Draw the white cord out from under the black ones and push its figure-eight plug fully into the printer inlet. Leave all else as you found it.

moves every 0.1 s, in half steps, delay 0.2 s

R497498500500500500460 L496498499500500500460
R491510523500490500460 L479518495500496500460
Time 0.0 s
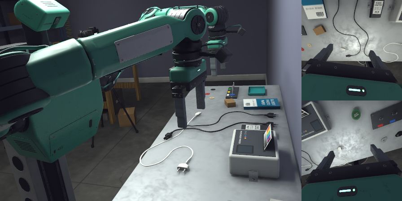C519 R516567411500600499449500414110e437524362 L561570529501600500450501413110e500514600

R480528559500476500460 L454550489500488500460
R473538584500466500460 L435572488500484500460
R473540591500464500460 L429578486500484500472
R471542590500464500500 L430576485500484500500
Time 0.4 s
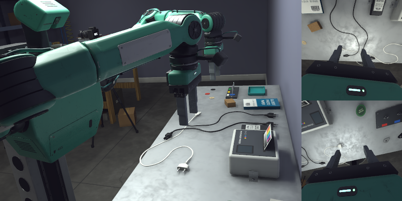C519 R512572422500600499463499407070e441526364 L553580528501600501456501410037e499518603

R471544590501464498500 L430578485500484500500
R471542590503464500500e536516533 L433580484499484502500
R472540588502464501500e537514538 L437582485499484502500
R471542590500462500500 L446588489499486502500
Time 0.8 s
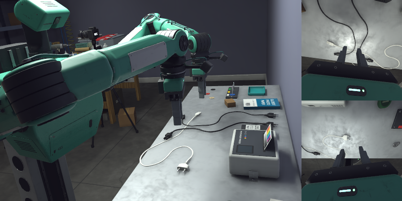C519 R507581441500600500489500401030e447529369 L539597524500600501467501406029e499522606

R471542590500464500500 L459592493500490500500
R472542588502464501500 L475570494498494499500
R474542589503464500500 L487530498
R471542590501464498500
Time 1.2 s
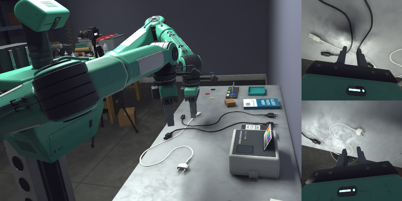C519 R501591460500600499516499401030e456533379 L531616523500600500475500403029e503525604

R471542590500464500500 L498496499500500500500
R473550584500464500500
R476560576501466498500e533532560
R477570567503468500500e530536555 Le503506502
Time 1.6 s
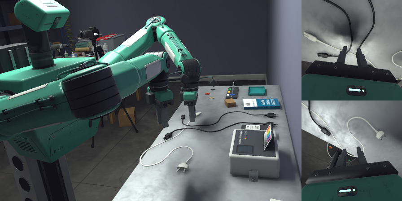C519 R496599477500600499539500408030e463537389 L530616523500600500475500403029e503525604

R479578561502470501500
R486560541500478500500
R493526517
R496504502501498498500
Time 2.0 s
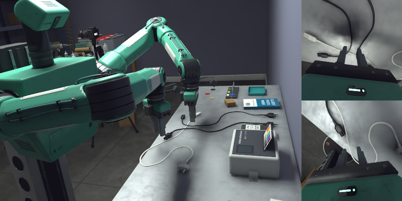C519 R492615491499600500559500420030e469545401 L531617522500600500475500403029e504526604

R497496498
hold
hold
L497498500
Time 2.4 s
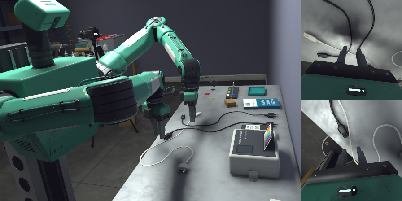C519 R492616492500600500561500421030e470547403 L530616522500600500475500403029e504526604

R496496499 L496496499
hold
L497496500
hold
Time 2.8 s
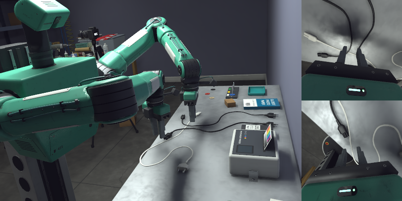C519 R492616492500600500561500421030e470547403 L530616522500600500475500403029e503526604

hold
R497514500500500500492 L497512500500502500492
R497530500 L499528502500506500500
R499536502 L500534503500506500500
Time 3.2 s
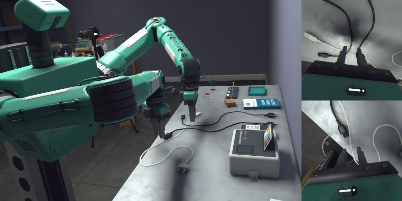C519 R492617492500600500561500421027e470547403 L530617523500600500475500403024e504526604

R499532502 L499532504500506500500
R497526500 L499524502
R496518499 L497516500
L497506498
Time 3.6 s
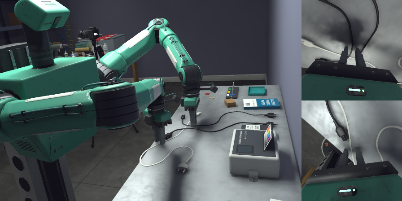C519 R492624493500600500561500421022e471551404 L531624523500600500471500404021e505528603

hold
hold
R497506500500500500478 L496502499500500500478
hold
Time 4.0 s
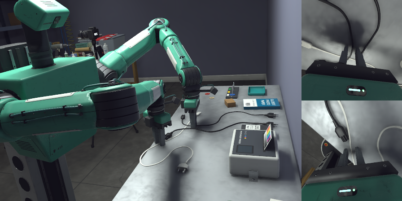C519 R492625493500600500561500421022e471552404 L531625523500600500471500404022e506528602

hold
hold
hold
R498506499
hold
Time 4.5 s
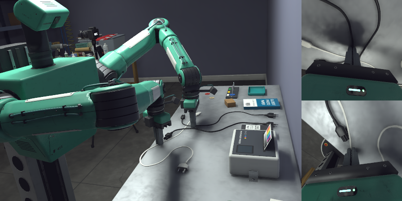C519 R492625493500600500561500421002e471552404 L530625523500600500471500404001e506528602

hold
R505498486 L500472500
R509490470 L500446500
R506486443500494500500 L497452498
R497486422500488500500
R494490412500486500500
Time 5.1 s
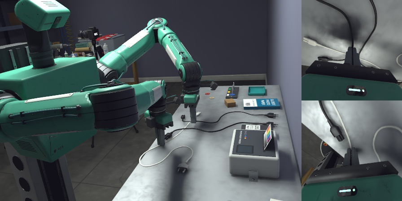C519 R493624489500600500562500421002e470551402 L531618523500600500471500404001e504527604

R496492412500486500500
R496492412500486500500
R495490413499486502500
R495490413499484502500
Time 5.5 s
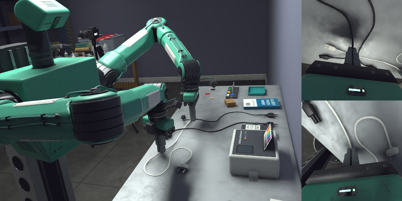C519 R493622470500600501569500428002e464550386 L531618523500600500471500404001e503527605

R496492419500486500500 L500502500
R496496446500492500500 L502524504
R497498480 L501544508500500500523
L501536508
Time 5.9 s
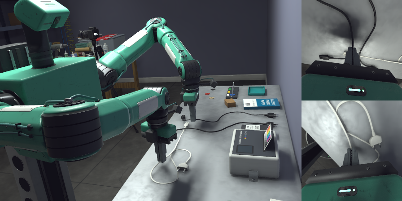C519 R492620452500600501577501436002e453550369 L531620523500600500471500404001e504527604

R499498502498500499500 L499514504
hold
hold
R497498500
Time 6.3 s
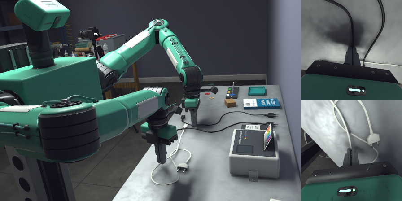C519 R493620452500600500577500436002e453549370 L532625525500600500471500404001e505529604

hold
hold
L498492499500502500504
L495470494500504500500
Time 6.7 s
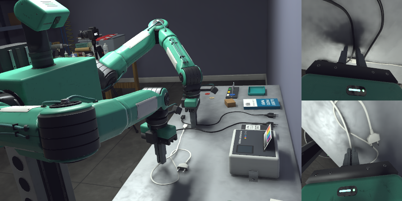C519 R492620452500600500577500436002e454549370 L531625525500600500471500404024e505529604

L492450484500508500500
L482460463500520500500
L477484449500530500500
L482498463500522500500
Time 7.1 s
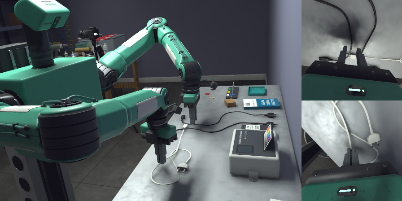C519 R492620452500600500577500436002e454549370 L530617521500600500463500407028e505525602

L493500485
hold
L497498500
hold
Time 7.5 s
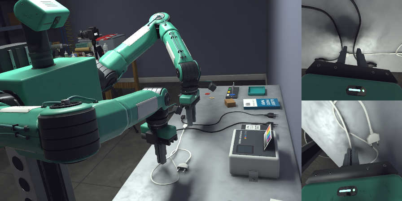C519 R493620452500600500577500436002e454549370 L528618516500600500454500411028e508522597

L497502498500500500494
L493522493500494500500
L492542487500490500500
L494538491501492498500
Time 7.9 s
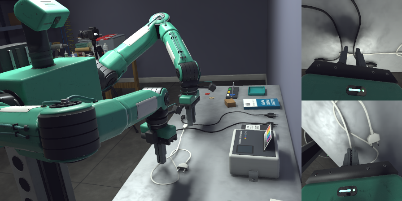C519 R492620452500600500577500436002e454549370 L528620515500600500456500410022e509522596

L496520495
L496506499
L497502500500500500477
hold
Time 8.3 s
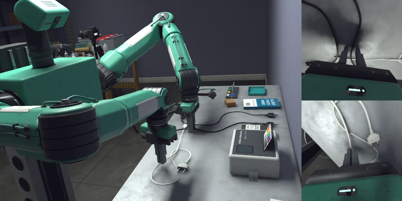C519 R493620452500600500577500436002e454549370 L527625514501600500459501409023e512522592

L497502500499500502500
hold
hold
hold
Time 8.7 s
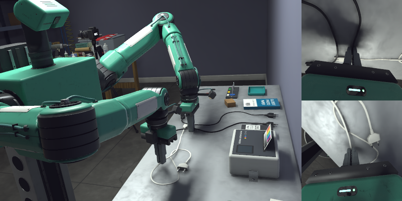C519 R492620452500600500577500436002e454549370 L527625514500600500459500409004e512522592

R495498497e497492498 L500472507
R487498491 L502446514
R459496476 L500454510
R431496459 L498480503
